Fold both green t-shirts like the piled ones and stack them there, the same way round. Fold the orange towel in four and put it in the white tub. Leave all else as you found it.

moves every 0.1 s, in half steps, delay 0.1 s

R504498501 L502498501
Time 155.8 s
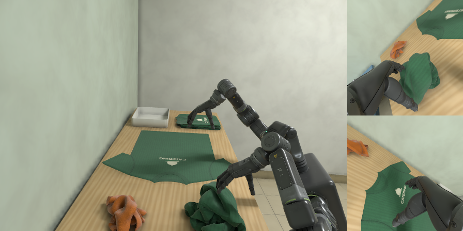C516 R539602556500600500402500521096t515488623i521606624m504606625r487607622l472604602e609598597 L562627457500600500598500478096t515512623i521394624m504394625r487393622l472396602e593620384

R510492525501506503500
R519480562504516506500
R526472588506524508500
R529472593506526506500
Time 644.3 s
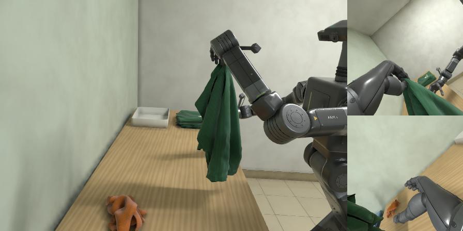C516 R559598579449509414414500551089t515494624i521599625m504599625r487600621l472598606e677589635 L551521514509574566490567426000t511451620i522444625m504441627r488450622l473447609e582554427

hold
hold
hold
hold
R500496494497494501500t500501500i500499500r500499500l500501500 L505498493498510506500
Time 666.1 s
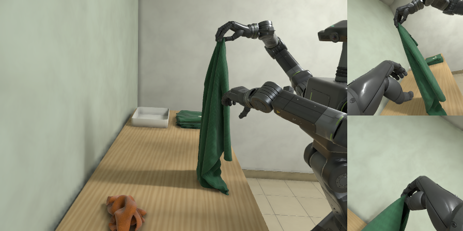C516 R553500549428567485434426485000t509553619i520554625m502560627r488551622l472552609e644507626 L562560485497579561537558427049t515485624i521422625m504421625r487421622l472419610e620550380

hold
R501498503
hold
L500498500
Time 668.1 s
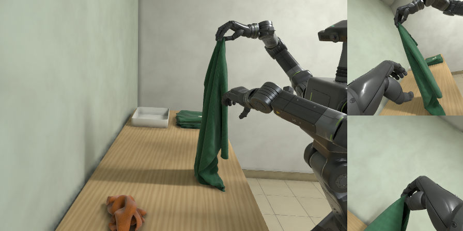C516 R553500549427567484435426486000t509553619i520554625m502560627r488551622l472552609e644507626 L562560485498579561538557427050t515486624i521421625m504421625r487420622l472419610e619550380

hold
hold
hold
hold
hold
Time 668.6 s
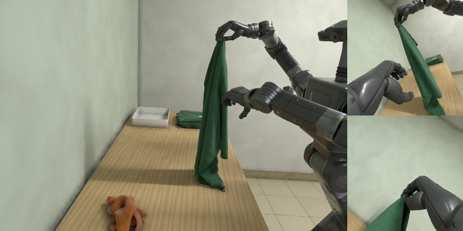C516 R553500549427567484435426486000t509553619i520554625m502560627r488551622l472552609e644507626 L562560485498579561538557427050t515486624i521421625m504421625r487420622l472419610e619550380

hold
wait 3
L507516509505488493500t500501500i500499500m500499500r500499500l500498500
L513536517512478485500t500502500i500498500m500498500r500498500
L518544521515474482500
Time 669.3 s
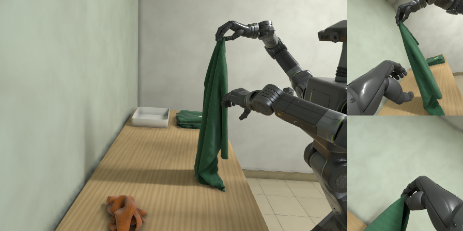C516 R553500549427567484435426486000t509553619i520554625m502560627r488551622l472552609e644507626 L563562487497578563543558431051t515486624i521420625m504420625r487420622l472418610e620550380

L519542519515474480500t500502500i500498500m500498500r500498500l500498500
L514530515512478485500
L511522512510484491500e504474501
L510518514507488492500e499456504
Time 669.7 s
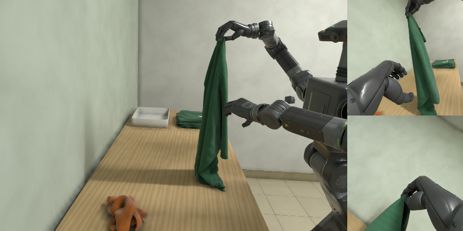C516 R553500549427567484435426486000t509553619i520554625m502560627r488551622l472552609e644507626 L566570491495572570561557445055t515488625i521418625m504418625r487418622l472415610e623550378

L511518512508490490500e496436511
L514520515510488489500t500501500i500499500m500499500r500499500l500499500e489414519
L514530514512482485500e481414531
L512540513510476482500t500502500i500498500m500498500r500498500l500499500e474440533
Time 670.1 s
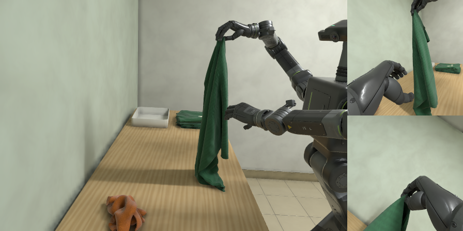C516 R553500549427567484435426486000t509553619i520554625m502560627r488551622l472552609e644507626 L568574494494567574569556455056t515488625i521418625m504418625r487417622l472415610e622537380

L514544515513472481500e463470532
L515546518513472481500t500502500i500498500m500498500r500498500l501498500e456498529
L517546519513474481500t500502500e455520527
L518544521515474482500t500502500i500498500m500498500r500498500e451536525
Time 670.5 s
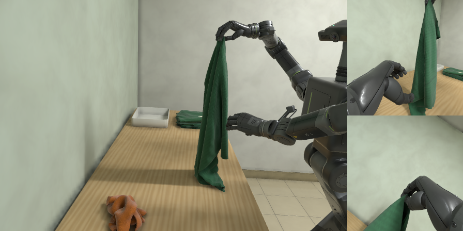C516 R553500549427567484435426486000t509553619i520554625m502560627r488551622l472552609e644507626 L571583497488561579583549475059t515490625i521416625m504416625r487415622l472413610e615530387

L518544521515474480500e450548527
L518540521515474480500t500502500i500498500m500498500r500498500l500499500e452558528
L520542522515474480500e453570530
Re502500501 L520542522515474482500t500502500i500498500m500498500r500498500l500498499e453576537
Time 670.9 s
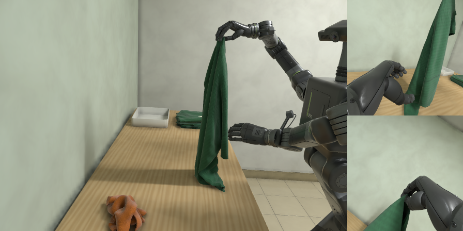C516 R553500549427567484435426486000t509553619i520554625m502560627r488551622l472552609e644507626 L574591501482555582592539494062t515492625i521414625m504414625r487414622l473412609e605539392

L518542521515474482500e455572544
L518542521515474482500t500502500i500498500r500498500l500498499
L519542524515474482500
L519544524515472480500t500502500i500498500m500498500r500498500l499495499e469586553
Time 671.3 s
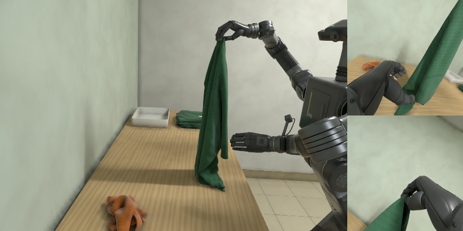C516 R553500549427567484435426486000t509553619i520554625m502560627r488551622l472552609e644506626 L578601507472548583595524518066t515494625i521412625m503412625r487411622l473413610e596555401

L520542522515472480500t500502500
L518540521515474482500t500502500i500498500m501498500r500498500l499495499
L518540521515474482500t500502500e502592549
L512546527514478484500e518602540
